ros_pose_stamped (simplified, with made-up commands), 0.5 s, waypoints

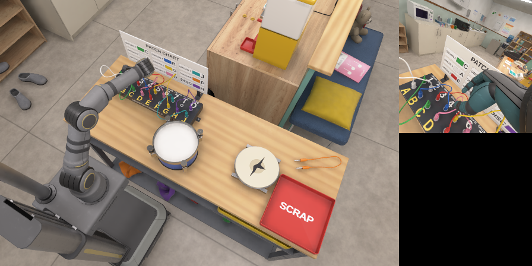R 612 80 237, -10 35 -93, 96 27 0, 13, tips 13 21 104, 13 57 105, 5 37 62. Base. Camera 11 -572 1259, 39 22 -89, 49 -87 0
pose: {position: {x: 0.6120, y: 0.0796, z: 0.2374}, orientation: {x: -0.593, y: -0.784, z: -0.113, w: 0.149}}
gripper: {position: 0.0128}
thumb: {thumb_x: 0.0128, thumb_y: 0.0214, thumb_z: 0.1043}
index: {index_x: 0.0128, index_y: 0.0569, index_z: 0.1054}
middle: {middle_x: 0.0054, middle_y: 0.0366, middle_z: 0.0623}
base: {forward: 0.0000, left: 0.0000, turn_left: 0.000}

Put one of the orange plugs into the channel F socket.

pose: {position: {x: 0.6123, y: 0.0798, z: 0.2370}, orientation: {x: -0.592, y: -0.784, z: -0.113, w: 0.149}}
gripper: {position: 0.0131}
thumb: {thumb_x: 0.0124, thumb_y: 0.0218, thumb_z: 0.1043}
index: {index_x: 0.0120, index_y: 0.0569, index_z: 0.1054}
middle: {middle_x: 0.0054, middle_y: 0.0367, middle_z: 0.0625}
base: {forward: 0.0009, left: -0.1325, turn_left: 0.002}
